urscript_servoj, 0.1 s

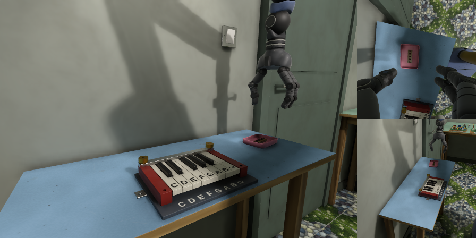R joints 127 36 81 130 60 12 -9, 66 -761 976, 0 -1 -100, -30 95 -1, 93, tips 0 -59 177, 15 57 179, -15 57 179. Torso joints 665. Base. Camera 608 -241 1047, -33 -92 -20, -94 34 -1
servoj([2.2165, 0.6271, 1.4203, 2.2672, 1.0405, 0.2122, -0.1602])
rq_move(99)
set_thumb([0.000, -0.059, 0.177])
set_index([0.015, 0.057, 0.179])
set_middle([-0.015, 0.057, 0.179])
set_torso([0.665])
set_base([0.000, 0.000, 0.0000])

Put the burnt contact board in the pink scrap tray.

servoj([2.2282, 0.5946, 1.3657, 2.2966, 1.0636, 0.2581, -0.1809])
rq_move(25)
set_thumb([0.000, -0.086, 0.177])
set_index([0.015, 0.080, 0.179])
set_middle([-0.015, 0.085, 0.178])
set_base([0.000, 0.000, -0.0002])
